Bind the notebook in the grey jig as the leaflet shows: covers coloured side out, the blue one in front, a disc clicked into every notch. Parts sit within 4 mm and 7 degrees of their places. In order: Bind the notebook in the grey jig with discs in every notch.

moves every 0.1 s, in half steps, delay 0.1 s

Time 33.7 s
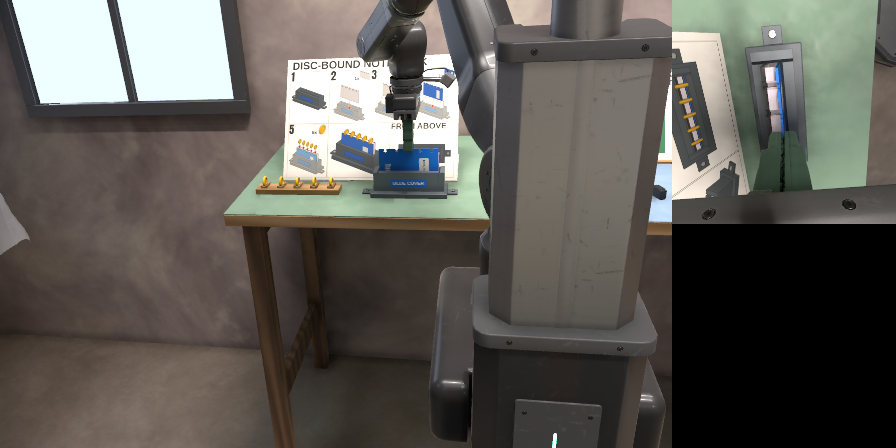C525 R531615574500600500479500402001e536499502

hold
R500498498
hold
hold
R502498498500498500523
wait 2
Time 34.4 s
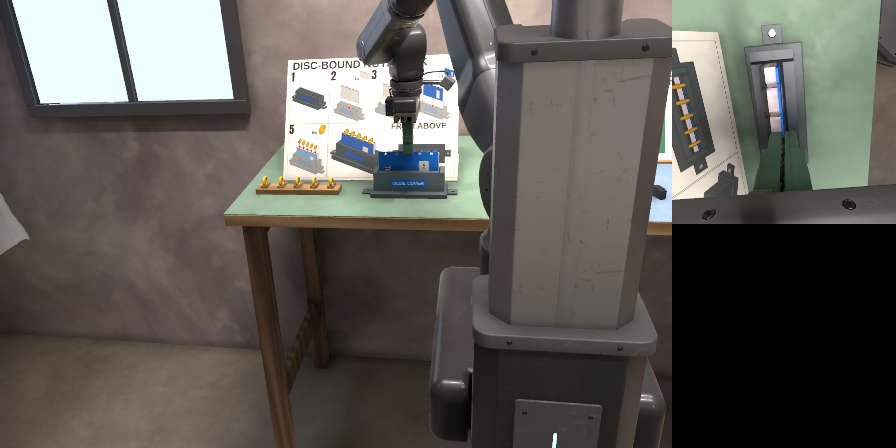C525 R531616574500600500480500402001e536500502

hold
hold
hold
hold
hold
R500472498502502502503
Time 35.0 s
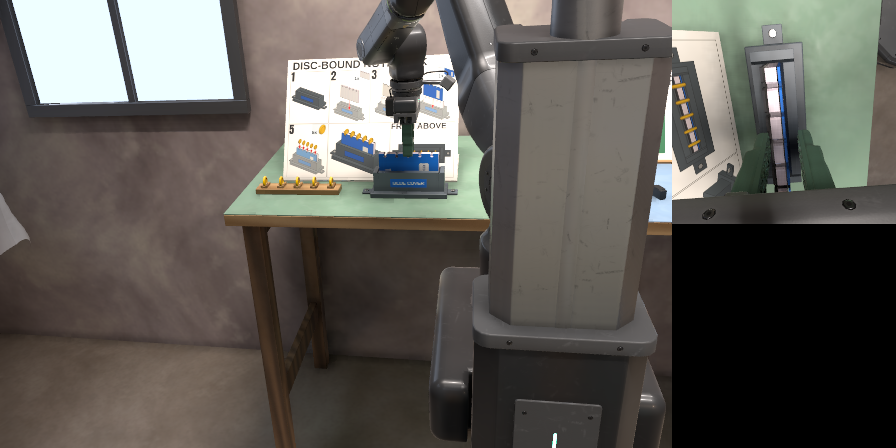C525 R531616574500600500480500402024e536500502

R494450499502510502504
R472452502509532507500
R451474507516554510500
R441488509520564511500
R439494511522568513500
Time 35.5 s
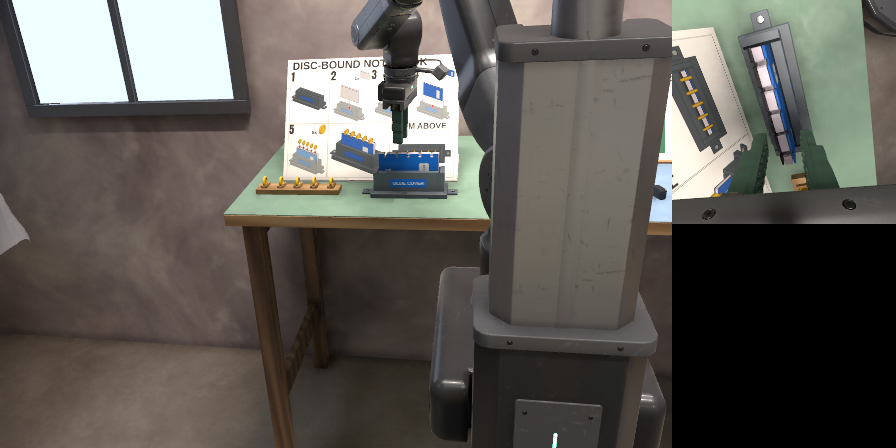C525 R523607576496600509453506412028e534494495

R441498511520568515500
R443498511520568515500
R441500511520568513500
R441504509520568513500
R439514511522568513500
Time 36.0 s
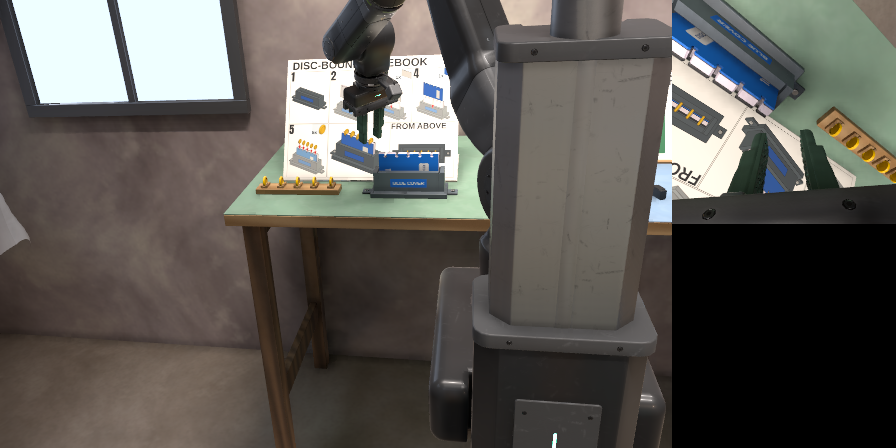C525 R507607579497595530410510459028e525494491

R437526514522568513500
R438544516518560513500
R444558517516550512500
R458554515513538508500
R471538508509526507500
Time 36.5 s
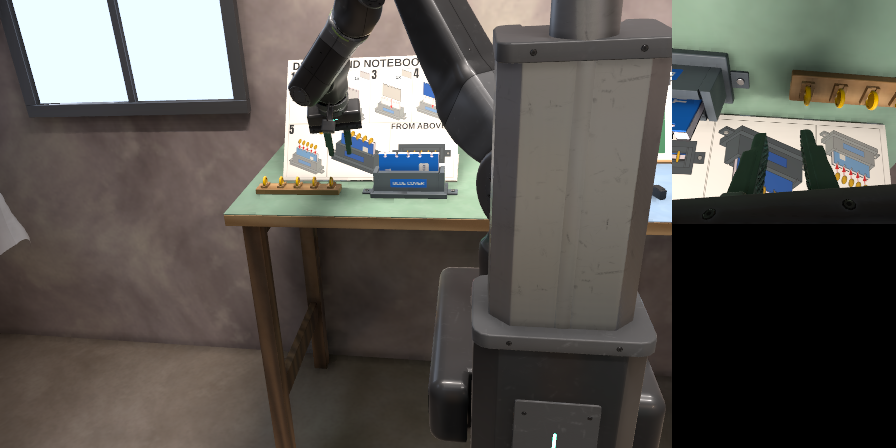C525 R491619583508589544401503512028e511505496

R488518502505514505500
hold
R502498498
hold
hold
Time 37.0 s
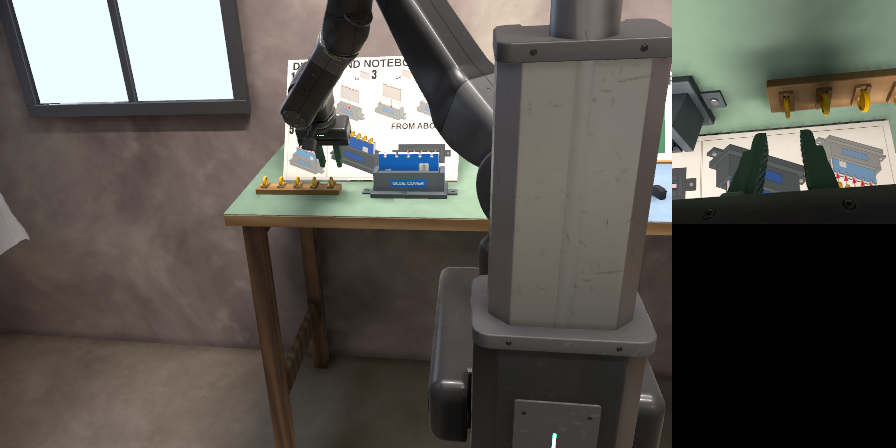C525 R488622584510588546402500521028e510507497

hold
R499520504500500500496
R498542510
R497548509
R498536502
R502520498
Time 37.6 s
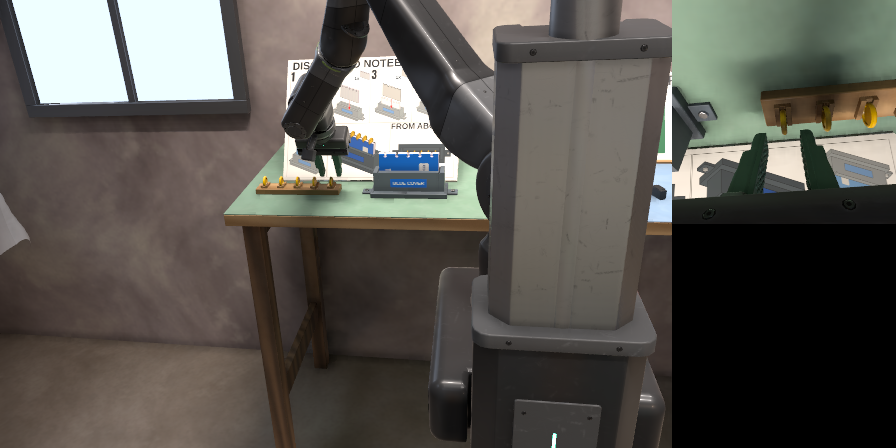C525 R487630586510588546402500521024e507513501

hold
hold
R500498498500500500476
hold
hold
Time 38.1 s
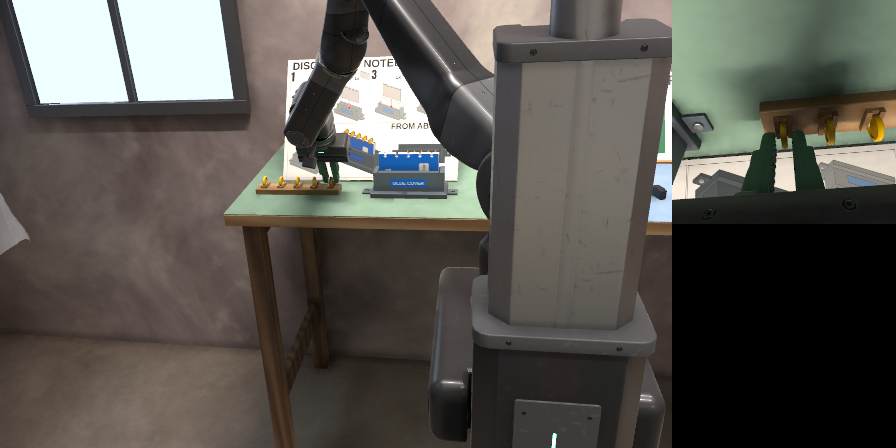C525 R487632586510588546402500521004e507514502

hold
hold
hold
R504470497
R510440497
R531418491
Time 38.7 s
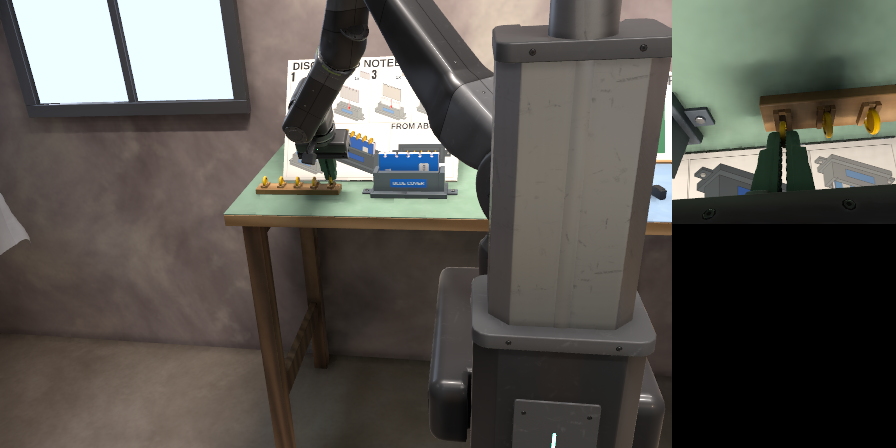C525 R487626586510588546402500521004e509510499

R554418486
R574424481
R587436477
R598454477
R604472476
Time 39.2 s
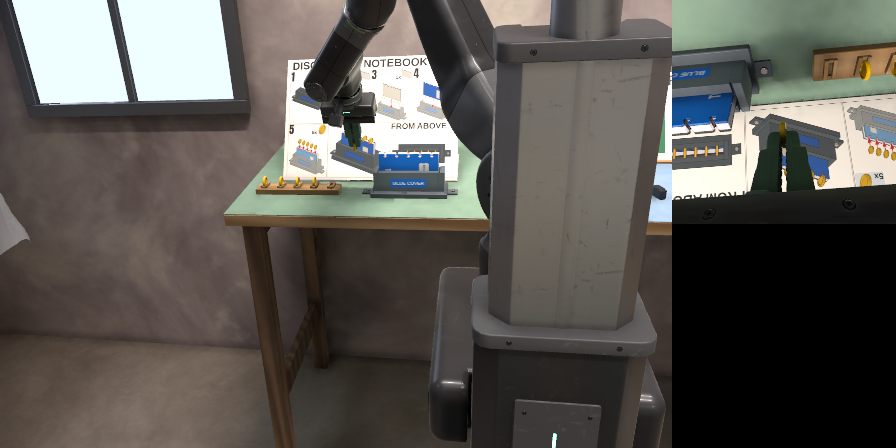C525 R507608581509588546402500521004e523495490

R608488476
R608494478
R606498478
R602498477
R582498481
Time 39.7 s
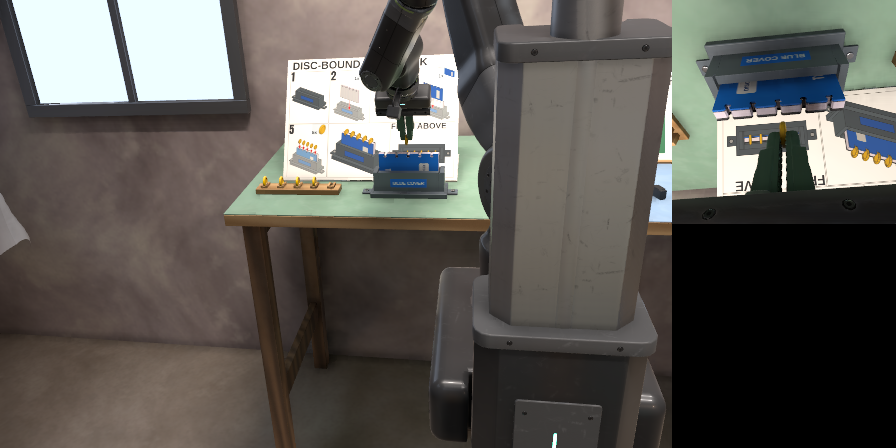C525 R535607576510588546402500521004e537488487

R560498485
R531498491
hold
hold
hold
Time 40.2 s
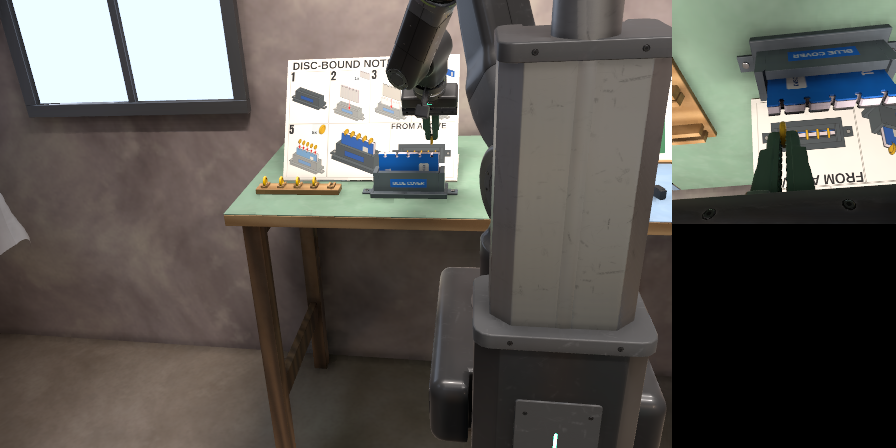C525 R543607574510588546402500521004e541487486

R502498498
R502508498
R502524498
R500532498
R500526498
R500518498500498500500
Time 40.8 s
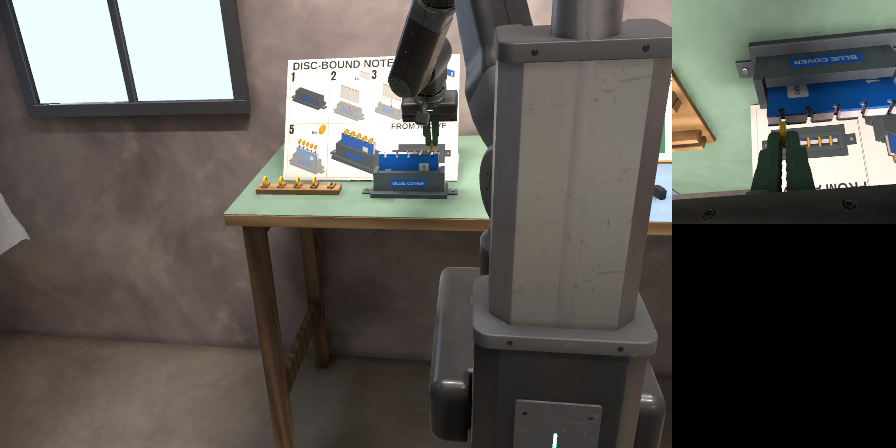C525 R543612574510588546402500521004e541490490

R500514498
R502510498
R501508496
R502502498
R502494498
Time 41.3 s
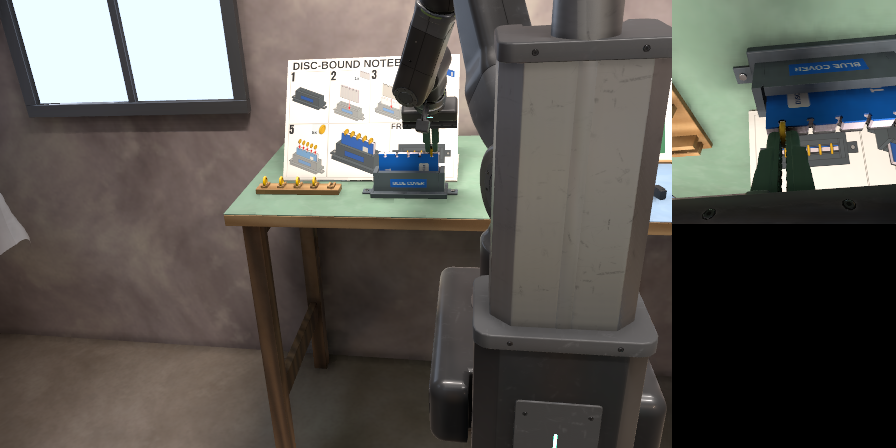C525 R543614574510588547402500520004e541490491

R502488498
hold
hold
hold
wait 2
R500502498
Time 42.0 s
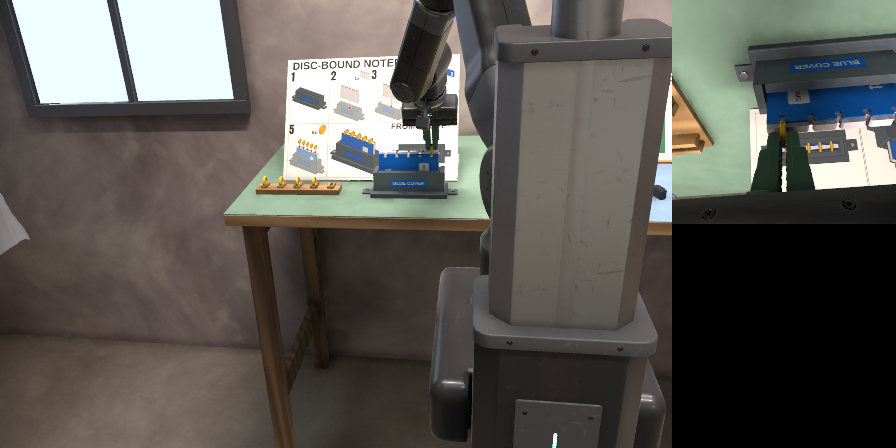C525 R543613574510588546402500520004e541490490

R500506498500500500510
hold
R502500498
hold
hold
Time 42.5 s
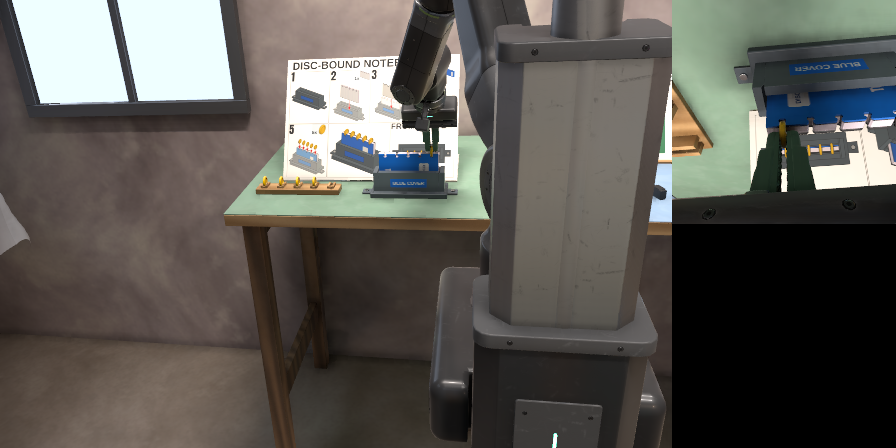C525 R543614574510588546402500520014e541490491

hold
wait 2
R500472498
R494450499
R462454506
R429478513500500500503
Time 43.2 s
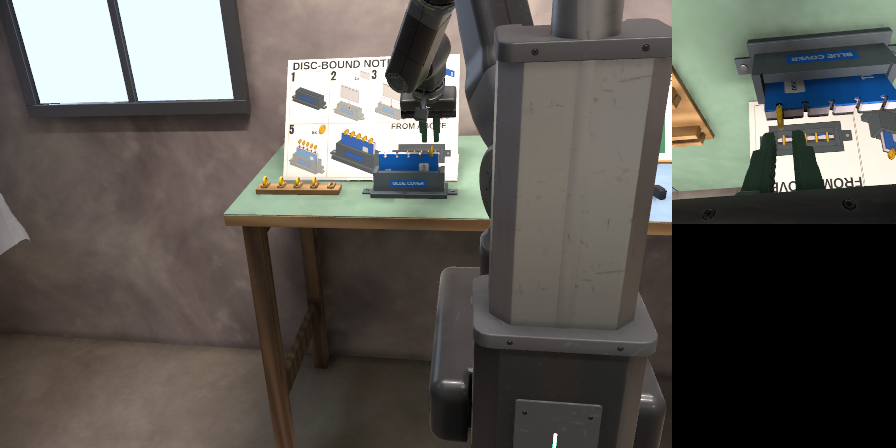C525 R540606575510588546402500520014e540487486

R406494518
R402500519500500500505
R402504519
R404506519
R403512517
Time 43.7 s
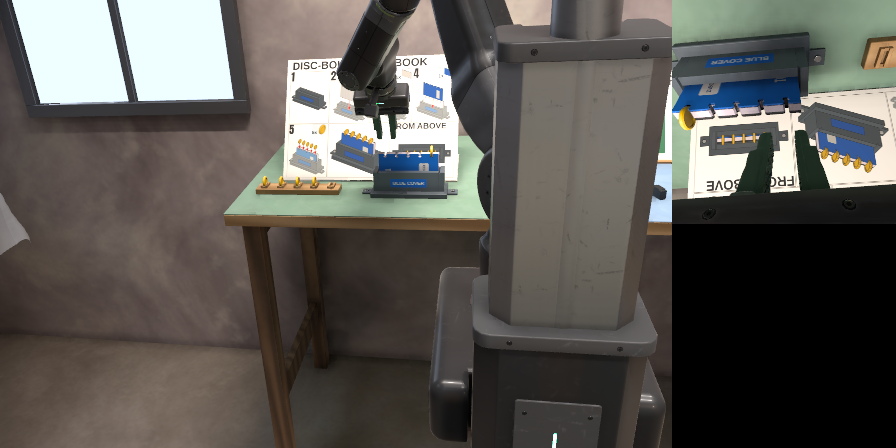C525 R514607580510588546402501520019e527492489

R405518516502500502505
R409530514
R413540513500500500503
R419544512500500500500
R425544511502500502500
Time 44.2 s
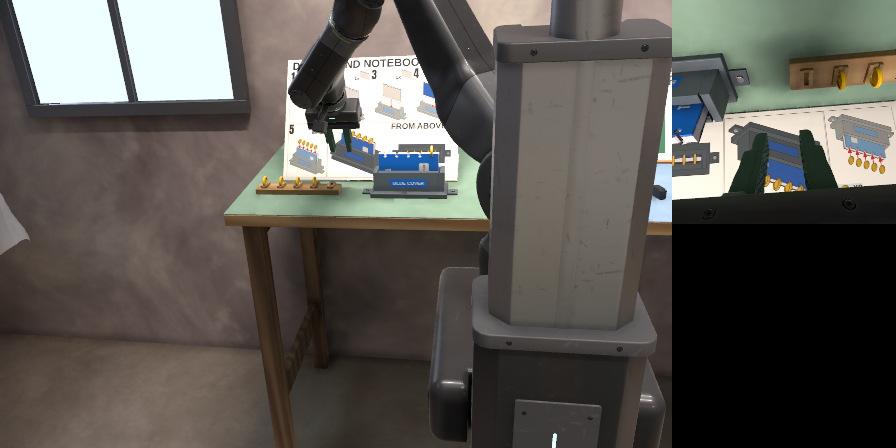C525 R492615584510588546402501521027e515501493

R441536509
R458526506
R478512501
hold
hold
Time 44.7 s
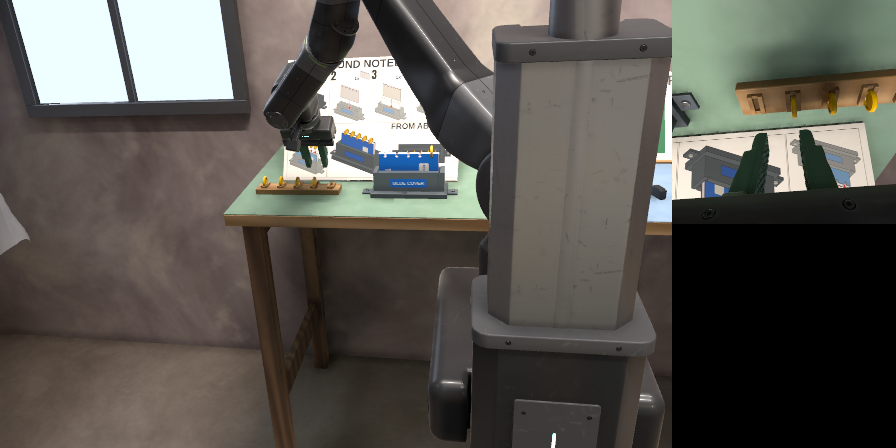C525 R480622586510588547402500521027e505510497

hold
R493520505500500500497
R486540512
R487548510
R494536503
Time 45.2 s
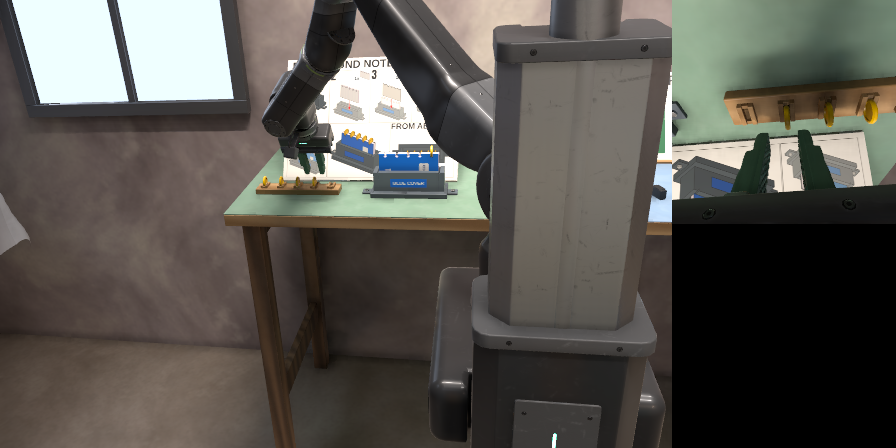C525 R477629588510588546402500521024e503516500

R500520498
hold
hold
R502498498500500500476
hold
hold
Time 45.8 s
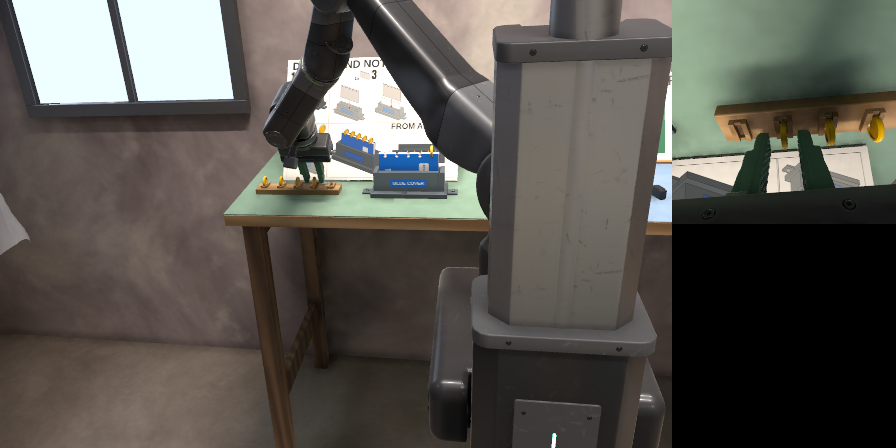C525 R477632588510588546402500521022e502518501

hold
hold
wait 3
R504466497
R512436496
R539424490
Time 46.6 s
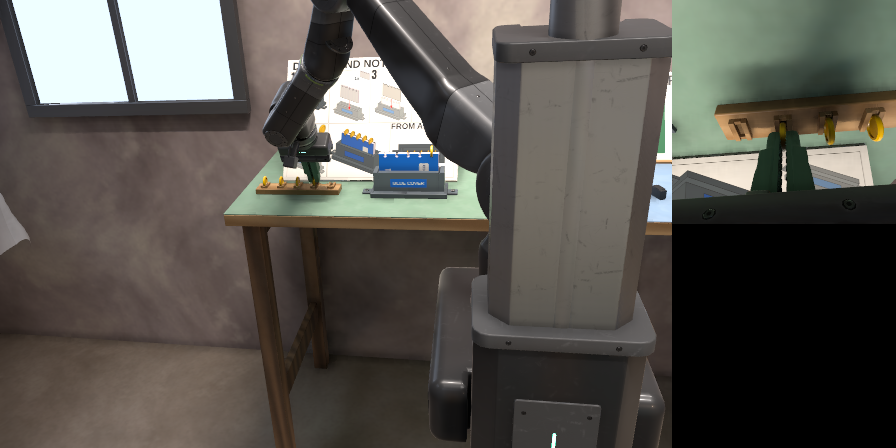C525 R477628588510588547402500521004e504514499

R568430484
R588434479
R595442475
R601454475
R604464476
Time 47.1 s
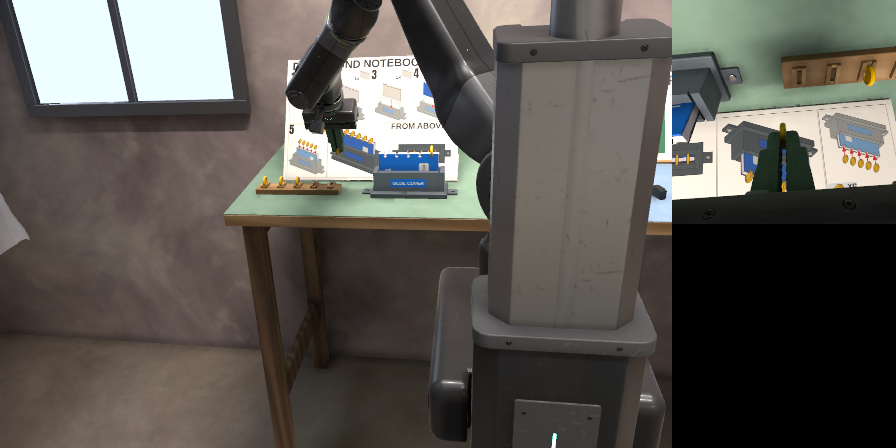C525 R498611583510588547402500521004e519497492

R608478476
R610490475
R610496475
R604498476
R584498481
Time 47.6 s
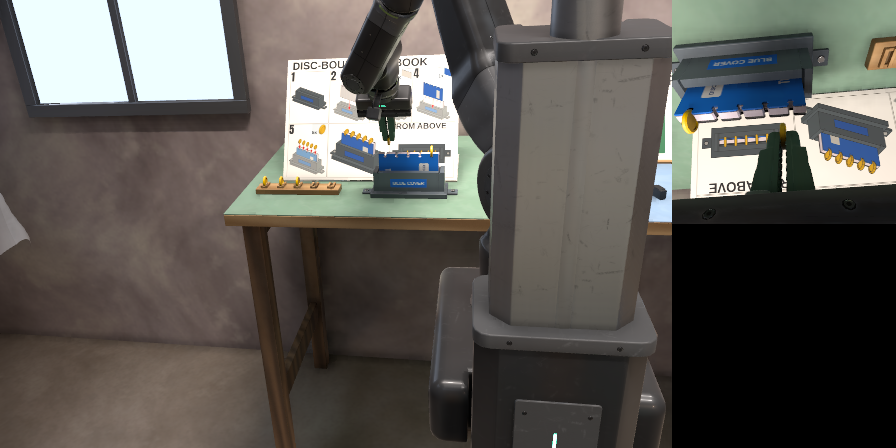C525 R526607577510588546402500521004e534489488

R561498487
R533500491
hold
hold
hold
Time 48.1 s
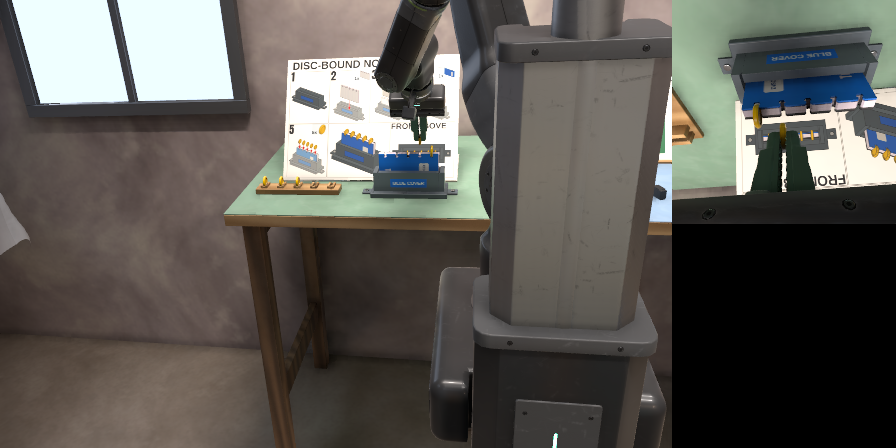C525 R537607575510588546402500521004e538488487

R500498498500498500500
hold
R502506498
R502524498
R502532498
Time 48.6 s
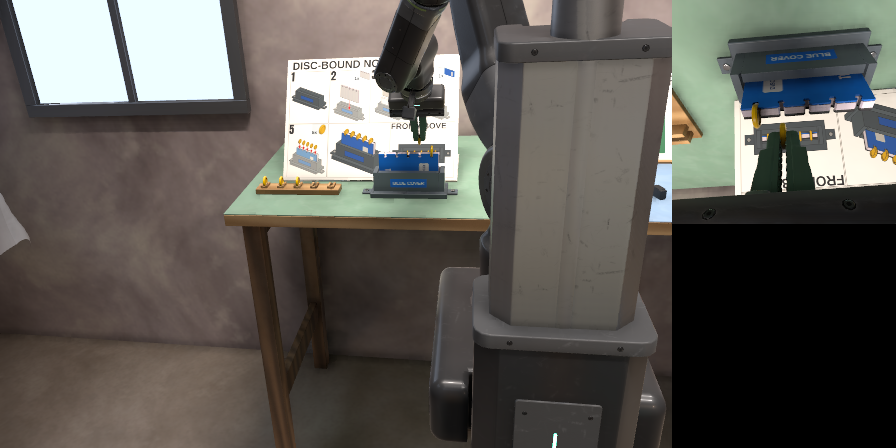C525 R537609575510588546402501520004e538489489

R502526498
R500516498
R502514498
R502510498
R502510498
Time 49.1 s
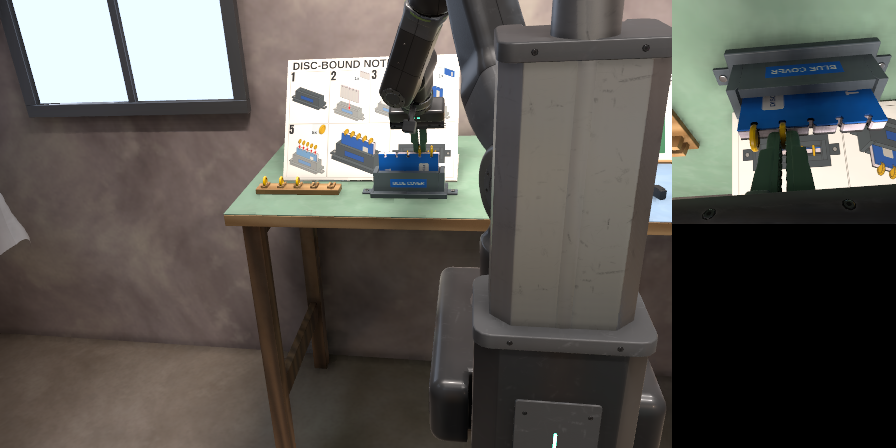C525 R537614575510588547402500520004e538491492

R502504500
R502494500
R502490500
R500490498
hold
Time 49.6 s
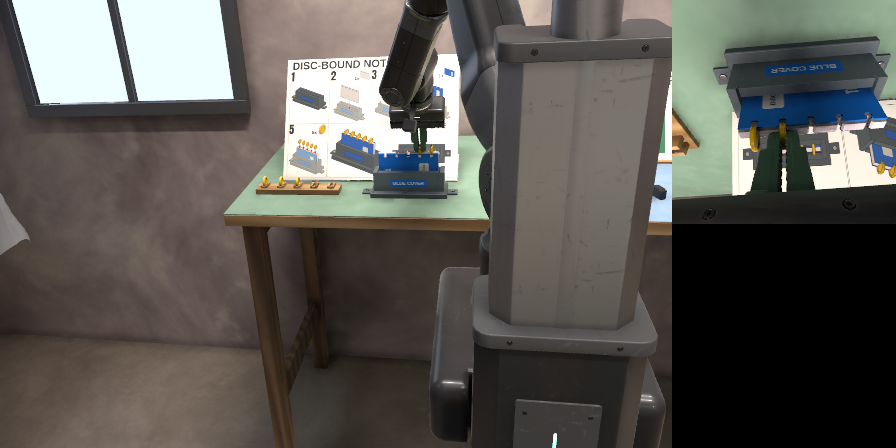C525 R537613575510588546402500520004e538491491

hold
hold
R502502498
R502506498500500500510
hold
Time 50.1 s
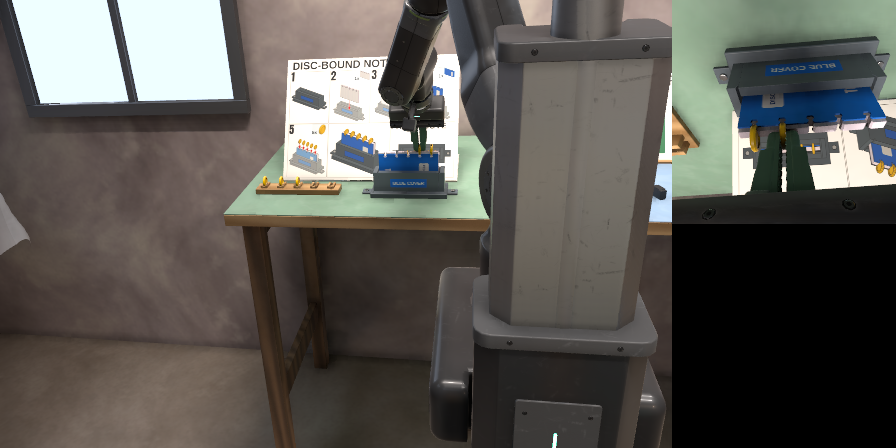C525 R537614575510588546402501520004e537491491

R502500498
hold
hold
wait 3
R500472498
R492448499500500500503
